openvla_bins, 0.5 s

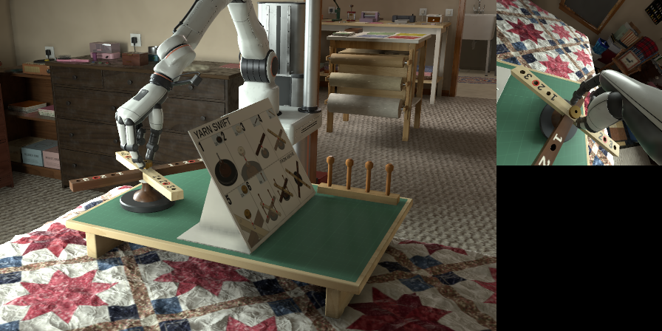R -273 -20 1540, 3 94 33, -78 23 -58, 11, tips 3 44 177, 41 88 178, 9 63 99, -14 59 88, -31 57 80. Base. Camera 1348, 0 -95 -30

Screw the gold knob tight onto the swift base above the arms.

128 128 128 128 128 128 0 140 135 128 122 119 125 128 128 128 128 128 128 128 128 128 128 128 128
